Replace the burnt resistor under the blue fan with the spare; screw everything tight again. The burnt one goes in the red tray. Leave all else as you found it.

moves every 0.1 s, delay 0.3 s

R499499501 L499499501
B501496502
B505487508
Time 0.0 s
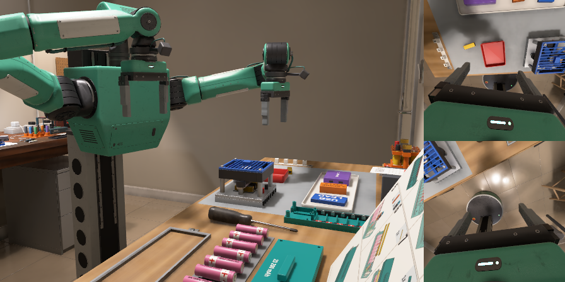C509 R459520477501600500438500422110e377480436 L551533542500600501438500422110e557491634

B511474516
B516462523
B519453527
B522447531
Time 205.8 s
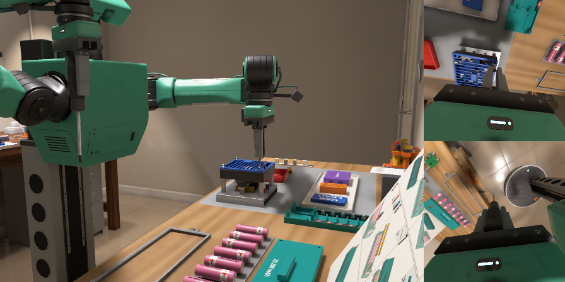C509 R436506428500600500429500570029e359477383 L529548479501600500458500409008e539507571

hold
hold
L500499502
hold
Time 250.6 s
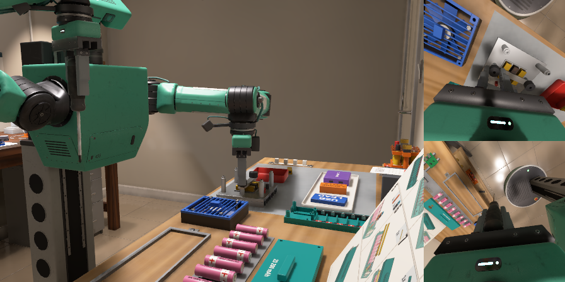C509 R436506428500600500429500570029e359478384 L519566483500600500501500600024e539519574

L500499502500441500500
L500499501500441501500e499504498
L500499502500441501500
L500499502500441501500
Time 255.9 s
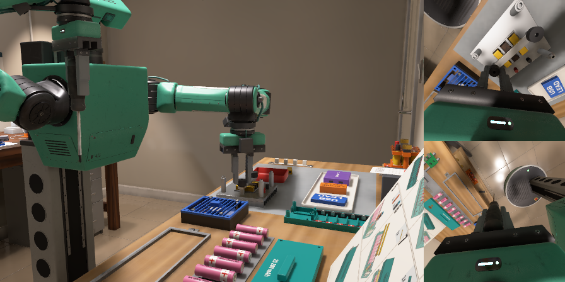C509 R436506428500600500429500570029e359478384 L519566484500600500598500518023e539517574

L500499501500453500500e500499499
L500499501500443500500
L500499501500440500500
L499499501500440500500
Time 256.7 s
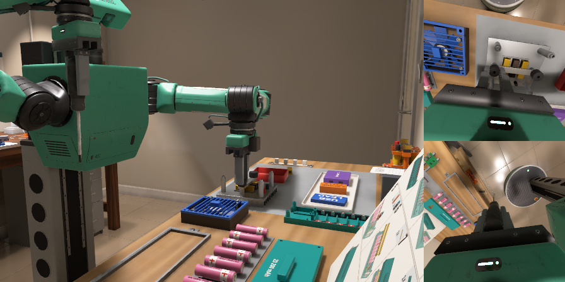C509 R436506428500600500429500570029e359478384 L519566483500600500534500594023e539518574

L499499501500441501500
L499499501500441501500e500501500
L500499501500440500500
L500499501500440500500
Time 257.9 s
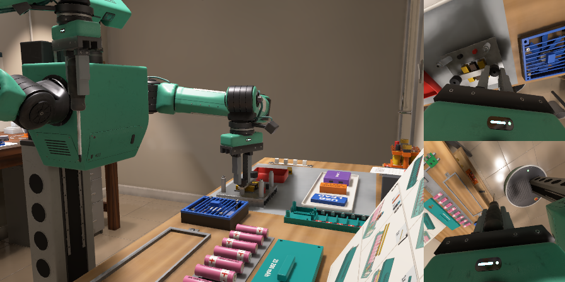C509 R436506428500600500429500570029e359478384 L519566483500600500429500430023e538523574

L499499501499441501500
L499500501499440500500
L499500501500445500513e499505498
L499500501499466500500
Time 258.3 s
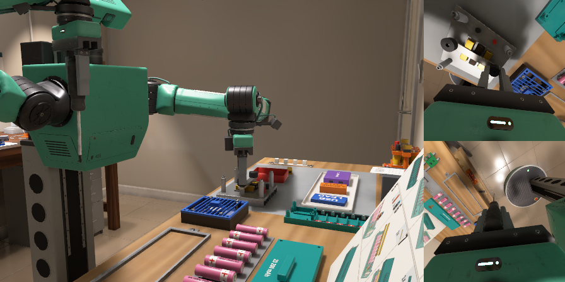C509 R436506428500600500429500570029e359478384 L519566483501600501509500400023e538524573

L500499502499488500500
hold
L500499501500504500500
L500499501500525500500
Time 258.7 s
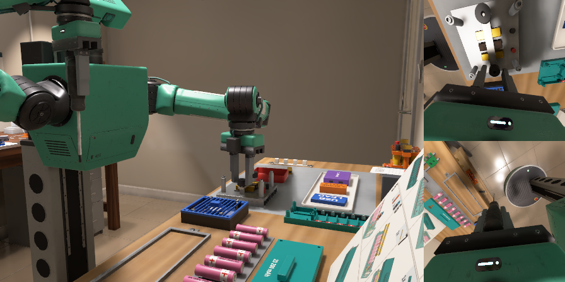C509 R436506428500600500429500570029e359478384 L519566483500600500574500433036e538526573

L499499501500547500500
L499499501500557500500e501493500
L499499501500559500500
L500499501500559500500
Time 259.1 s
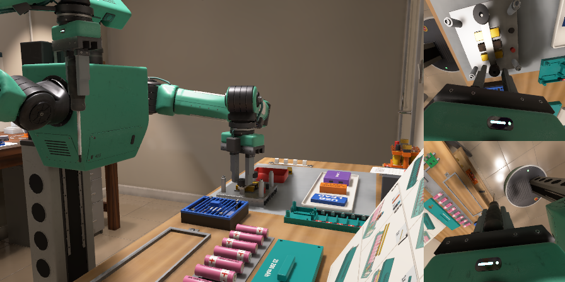C509 R436506428500600500429500570029e359478384 L519566483500600500556500417036e538526573

L500500502500560500500
L500499502499560500500e501494502
L500499501499560500500
L499498501500559500500
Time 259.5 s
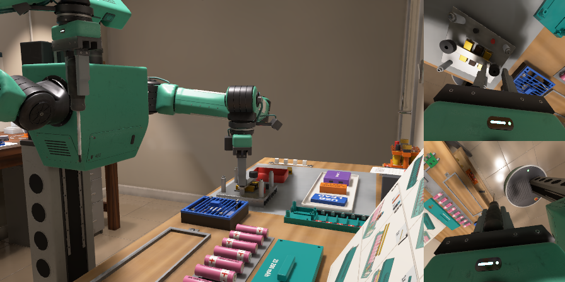C509 R436506428500600500429500570029e359478384 L519566483500600500471500404036e538524574

L499499501500559500500
L499499501500560499500
L499500501500559499500e501495501
L499499501500560500500
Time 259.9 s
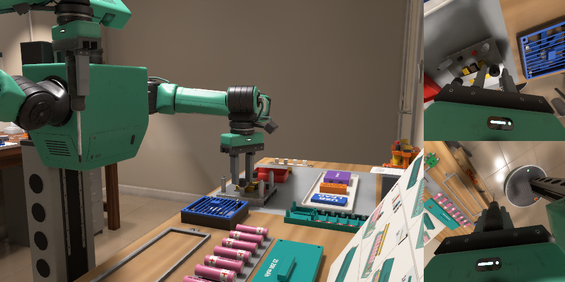C509 R436506428500600500429500570029e359478384 L519566483500600500412500453036e538522574

L500498501500559500500
L500499501500559500500e500495499
L500500502500559500500
L500499502499559500500
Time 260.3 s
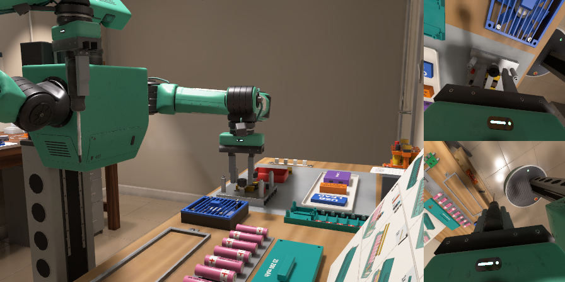C509 R436506428500600500429500570029e359479384 L519566483500600500408500540036e539520574

L499499501499559500500
L499499501500560499500
L499499501500560499500e500496498
L499499501500560500500
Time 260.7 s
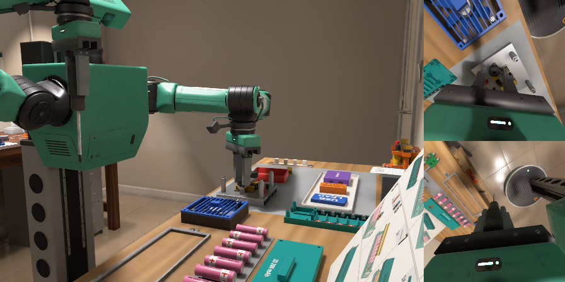C509 R436506428500600500429500570029e359478384 L519566483499600500484500599036e539519574

L500499501500559500500
L500499502500559500500e500497499
L500499502499555500500
L500499501499534500500
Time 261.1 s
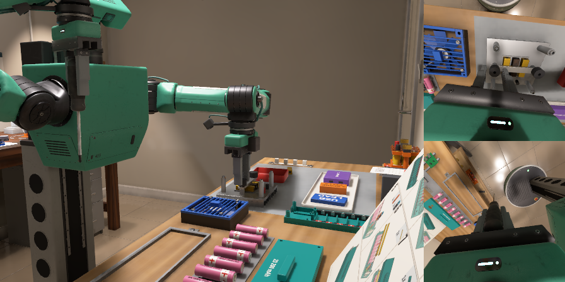C509 R436506428500600500429500570029e359478384 L519566483500600501568500574036e539518574

L499500501500512500465
hold
hold
hold
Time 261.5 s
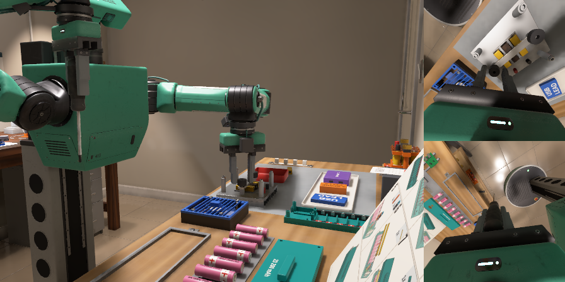C509 R436506428500600500429500570029e359478384 L519566483500600500598500520036e539517574

L500499501500496500500
L500499501500475500500
L500499501500453500500e500501500
L500499501500443500500
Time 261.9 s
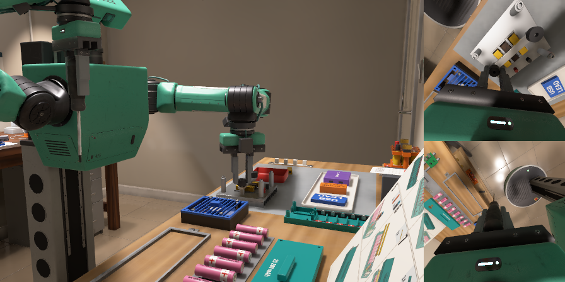C509 R436506428500600500429500570029e359478384 L519566483500600500598500519024e539517574

L500499501500441500500
L500499501500440500500e500502500
L500499501500440500500
L500499501500441500500
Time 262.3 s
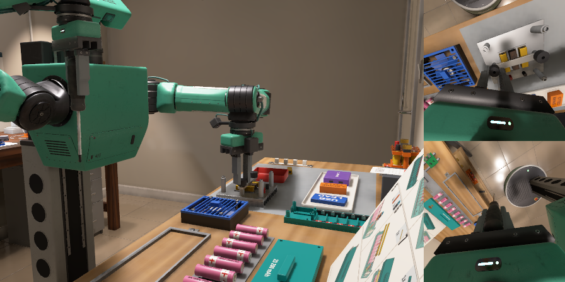C509 R436506428500600500429500570029e359478384 L519566483500600500572500570024e539518574

L500499501500441500500e500503501
L499499501500440500500
L499499501500441500500
L499499501500441500500e500502500
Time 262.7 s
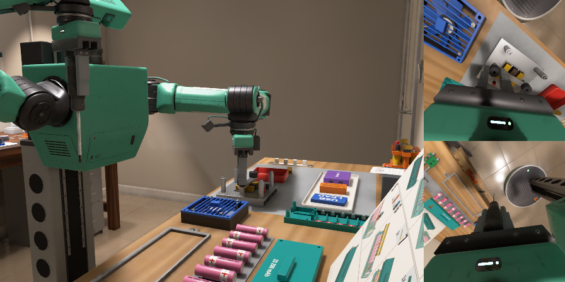C509 R436506428500600500429500570029e359478384 L519566483500600500479500598024e539519574

L499499501500441500500
L500499501500441500500
L500499501499441500500
L500499501499441500500e500501501
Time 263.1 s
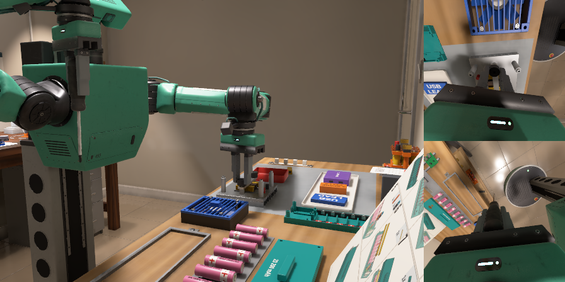C509 R436506428500600500429500570029e359478384 L519566483500600500410500545024e539520574

L500499501500441500500
L500499501500441500500
L500499501499440500500
L499499501500440500500
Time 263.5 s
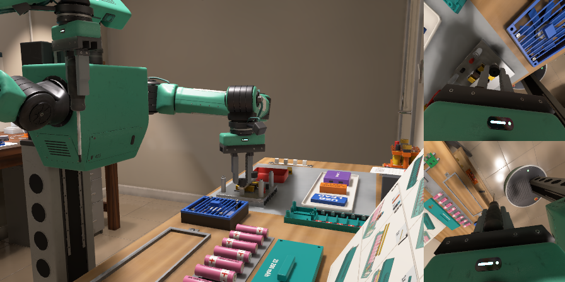C509 R436506428500600500429500570029e359478384 L519566483500600500405500469024e539521574

L499499501500441500500e500502500
L499499501499441500500
L500499502500440500500
L500499502500440500500
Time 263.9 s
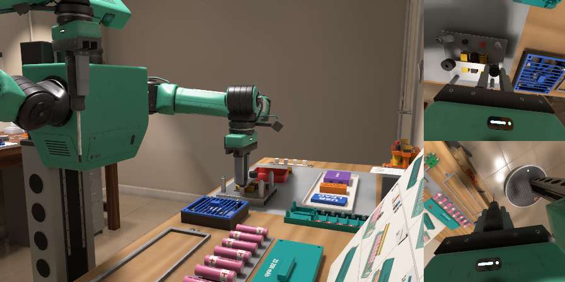C509 R436506428500600500429500570029e359478384 L519566483500600500476500403024e538523573

L499499501499445500500
L499499501499465500500
hold
hold
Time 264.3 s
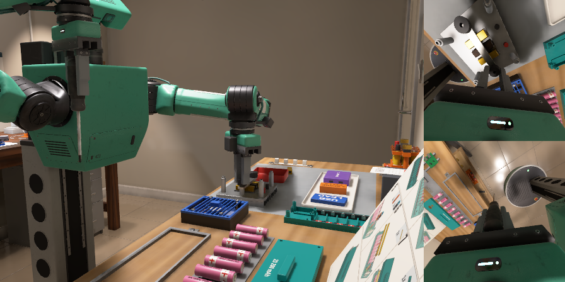C509 R436506428500600500429500570029e359478384 L519566483500600500560500420024e538526573

L500500502500500500500
L500499502
L499497501
L499495501e501493500
Le500495498
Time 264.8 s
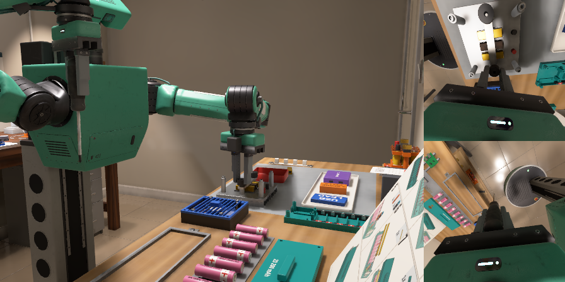C509 R436506428500600500429500570029e359478384 L519566483500600500575500434024e538527573

hold
hold
hold
hold
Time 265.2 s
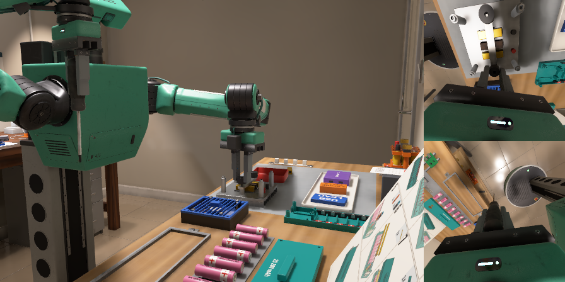C509 R436506428500600500429500570029e359478384 L519565483500600500575500434024e538525573

L500491502
L500483503500502500500
L500478508500509500500e503484506
L501479516500519500500e504475514
L503485526500531500500e504481525
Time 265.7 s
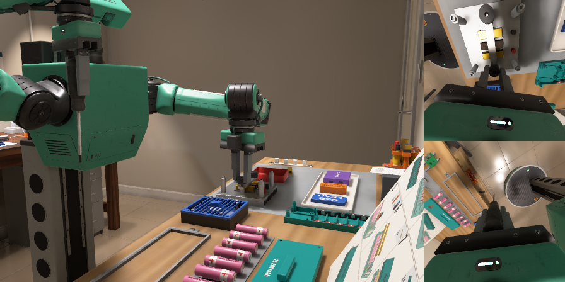C509 R436506428500600500429500570029e359478384 L519564483500600500575500434024e538525573

L504493534500541500500e503493534
L505498540500547500500e501499537
L506499541500549500500
L505499541500551500500
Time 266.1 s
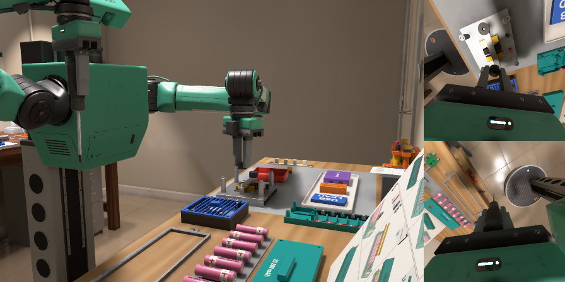C509 R436506428500600500429500570029e359478384 L520556490500600500554500416024e539516580

L505499541501551500500
L505500542501551500500
L505502541500550500500
L504512537500545500500e490505537
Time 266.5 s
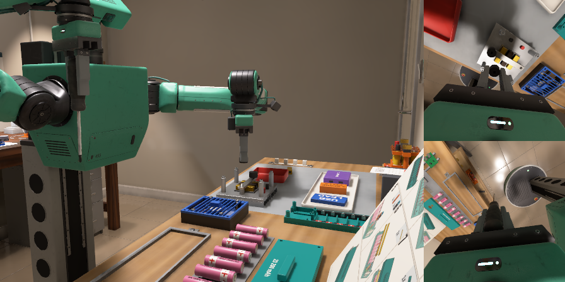C509 R436506428500600500429500570029e359478384 L522555507500600499483499401024e539517597

L504524530500537500500e490507532
L502536518500522500500
L501542506501508499500
L499534500
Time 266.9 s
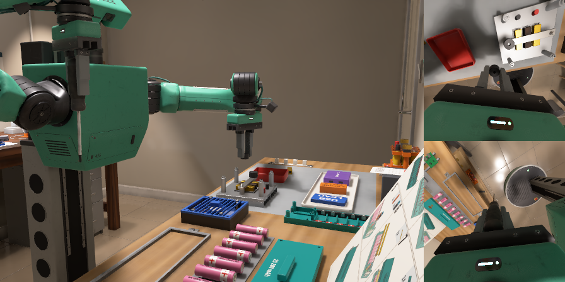C509 R436506428500600500429500570029e359478384 L525558524500600499422499438024e536518615

L499522500
L499513501
L499509501
hold
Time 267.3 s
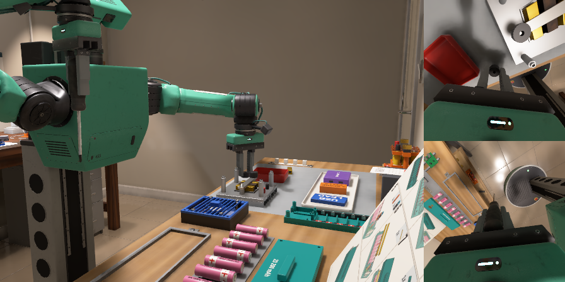C509 R436506428500600500429500570029e359479384 L525574528500600501411500455024e533525620

L500501501
hold
hold
L500501501499500500512
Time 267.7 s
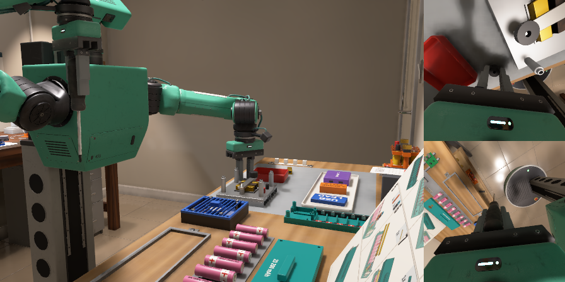C509 R436506428500600500429500570029e359479384 L525578528500600500411500455024e533527621

hold
L499500501500500500500
hold
L499496500
L499486500
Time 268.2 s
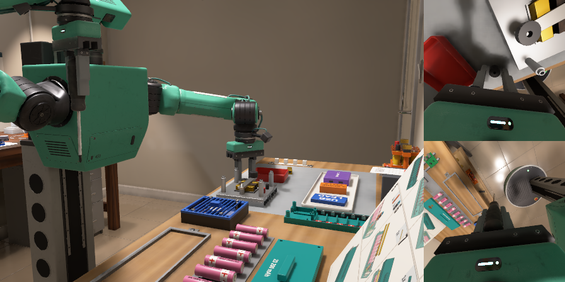C509 R436506428500600500429500570029e359479384 L525578528500600500411500454036e533527621

L499473501
L500460500500503500500
L500453499500508500503
L500463495500520500500e505480491
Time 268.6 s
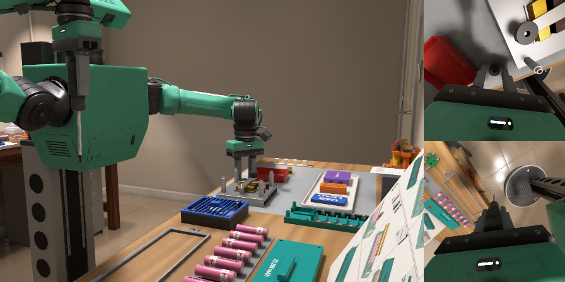C509 R436506428500600500429500570029e359479384 L525574528500600500411500454036e533525621

L501478492500533500500
L501488490500541500500
L502493490500544500500
L502496490500546500500
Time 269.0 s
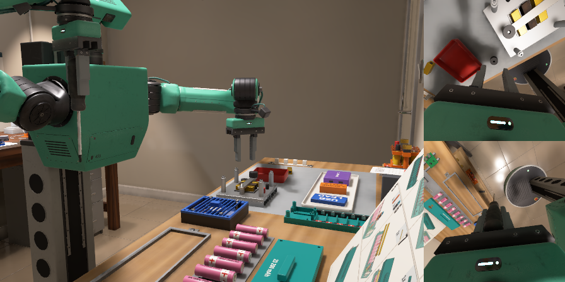C509 R436506428500600500429500570029e359479384 L525558527500600500403500475039e535517617

L501498489500548500500
L501499489500548499500
L502499489499549499500e503499489
L502499489499549500500e502498489
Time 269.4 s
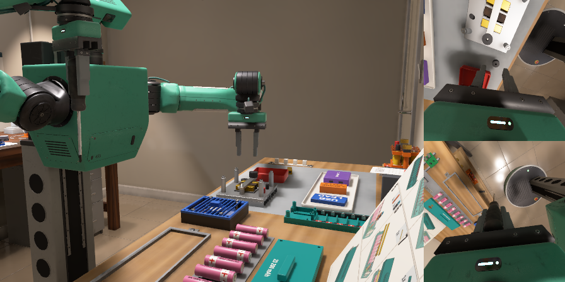C509 R436506428500600500429500570029e359479384 L526555522499600500409499542039e537518612

L501499489500549500500e503499487
L501500489500549499500e502500487
L502501490500548500500e502503487
L502498489499546500500e502499489
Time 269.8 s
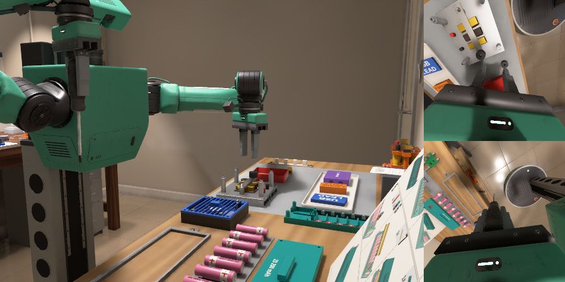C509 R436506428500600500429500570029e359478384 L527555517499600500453500588039e537517608

L501501491500544500500e502500490
L501499491500540499500
L501501492499536500500
L500502495499528500500
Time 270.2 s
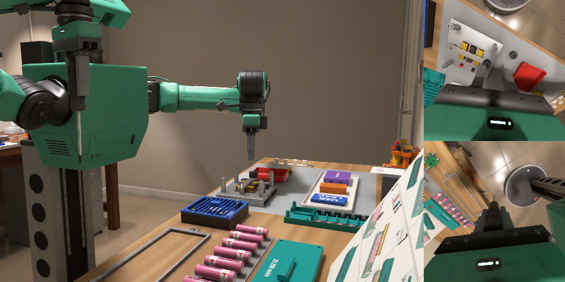C509 R436506428500600500429500570029e359478384 L528556511500600500531500595039e539517602

L500503497500519500500
L500502499500510500500
hold
hold
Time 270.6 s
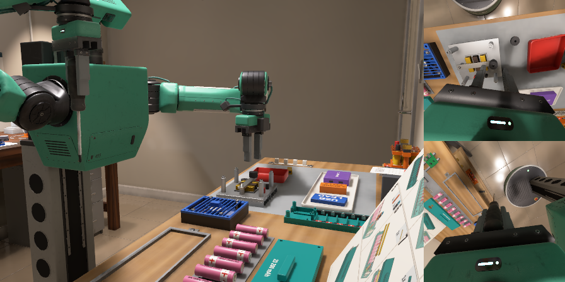C509 R436506428500600500429500570029e359478384 L529556508500600500569500572039e539518599

hold
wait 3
L500510500
L501520500
L501523500
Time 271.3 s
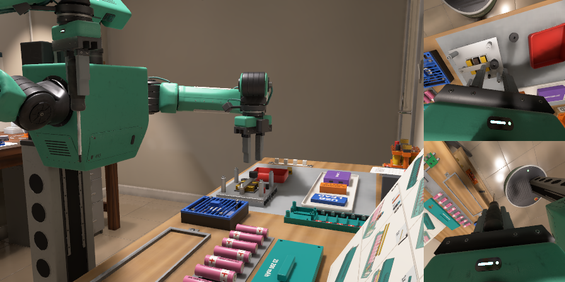C509 R436506428500600500429500570029e359478384 L529557508500600500575500566039e539518599

L500519501
L499511501
hold
hold
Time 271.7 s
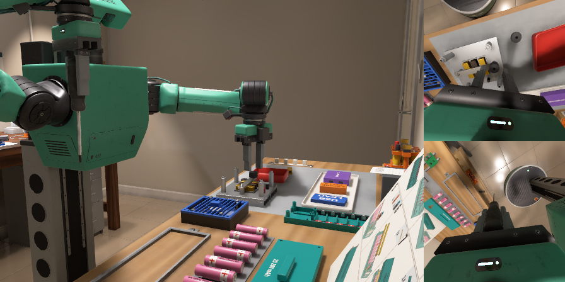C509 R436506428500600500429500570029e359478384 L529564507499600500575500566039e539522599

L499499501500501499461
hold
L499499501500500500500
hold
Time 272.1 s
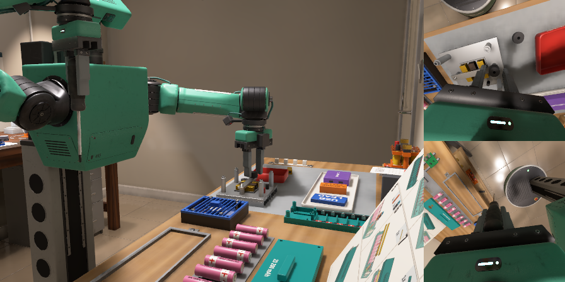C509 R436506428500600500429500570029e359478384 L529567507500600500575500566039e538523599

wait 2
L500503501
L500505501500498500500
L500506501500486500500
L500506501500471500500
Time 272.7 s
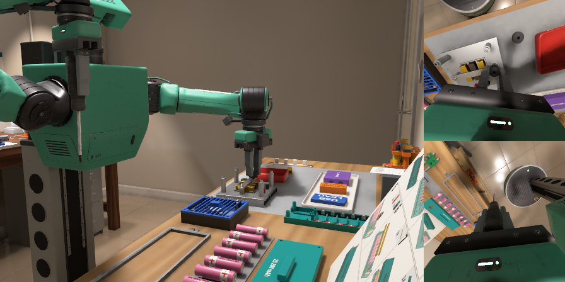C509 R436506428500600500429500570029e359478384 L529567507500600500576499565023e538523599

L500506501500457501500e500503500
L500505501500449501500
L500503501500452500500
L499500501500461500500
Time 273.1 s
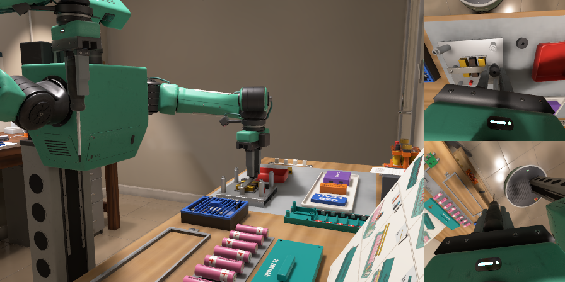C509 R436506428500600500429500570029e359478384 L529567507500600500546499589022e538523599

L499499501499477500500
hold
hold
L500499501499475500500
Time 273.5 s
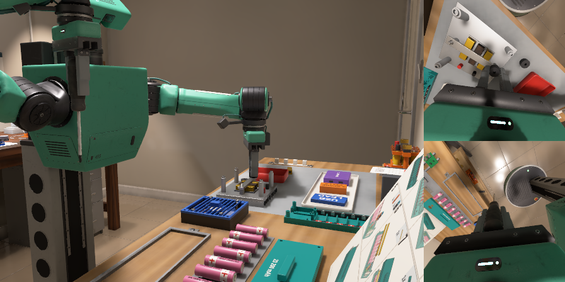C509 R436506428500600500429500570029e359479384 L529567507500600501493499600022e538524599

L500499501499450500500
L500499501499441500500e499504499
L500499501499441500500
L500499501499441500500
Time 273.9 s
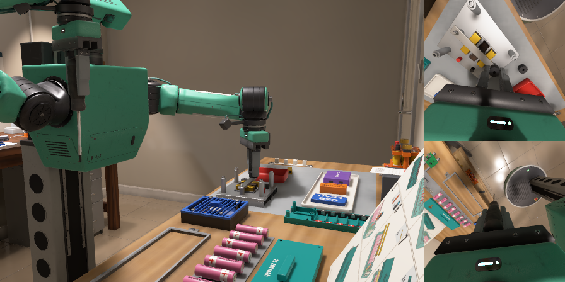C509 R436506428500600500429500570029e359479384 L529567507500600501466500594022e538525599

L500499501499442500500e500502501
L499499501499442500500
L499499501500441500500
L500499501500440500500
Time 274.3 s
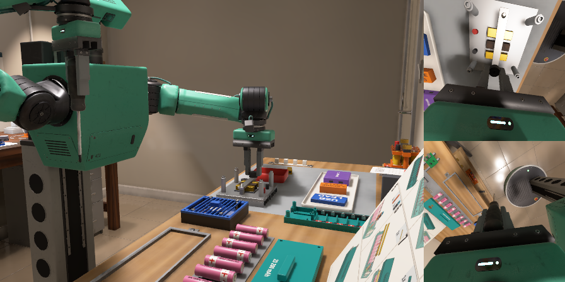C509 R436506428500600500429500570029e359478384 L529567507500600501405500533022e538527598

L500499501500441500500
L500499501500441500500
L499499501500441500500e501494502
L499499501500440500500e502487503
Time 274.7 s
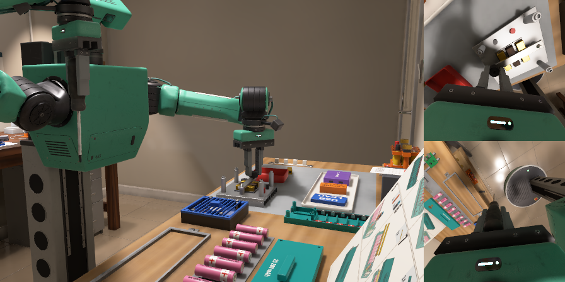C509 R436506428500600500429500570029e359479384 L529567507500600500415500447022e538529598

L499499501500441500500
L499499501500441500500
L499499501500441500500
L499499501500441500500e500502499
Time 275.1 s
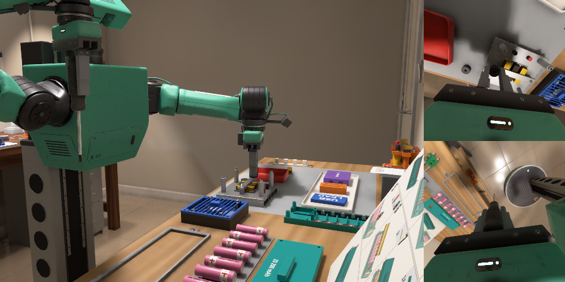C509 R436506428500600500429500570029e359478384 L529567507500600500499500400022e538527599

L499499501500445500513
L499499501500465500500
L500499501500488500500
L500500502
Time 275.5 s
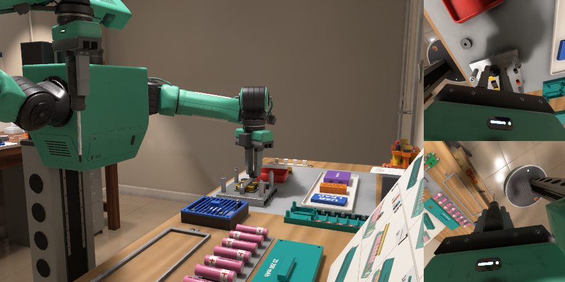C509 R436506428500600500429500570029e359479384 L529567507500600500569500428022e538529598

L500500502500504500500
L499499501500525500500
L499499501500548500500
L499499501500558500500
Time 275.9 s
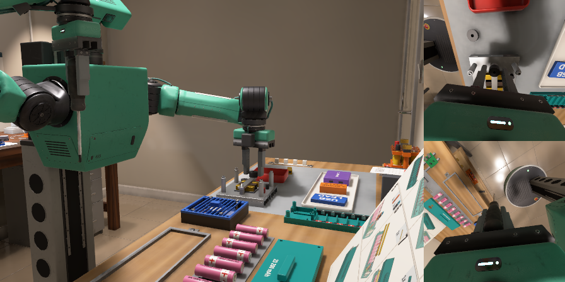C509 R436506428500600500429500570029e359479384 L529567507500600500582500443035e538529598

L500499501500559500500e501493502
L500499501500559500500
L500499501500559500500
L499500501500559500500
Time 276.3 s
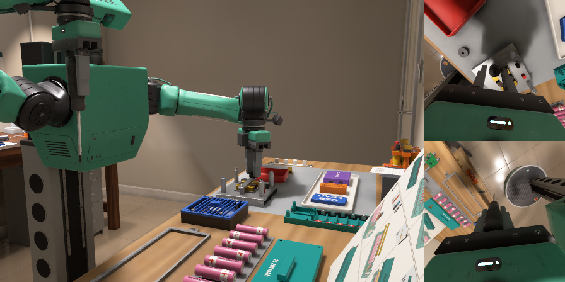C509 R436506428500600500429500570029e359479384 L529567507500600500526500404035e538528598

L499499501499560500500
L500499501499559500500e501493502
L500499501500559499500
L499499501500560499500
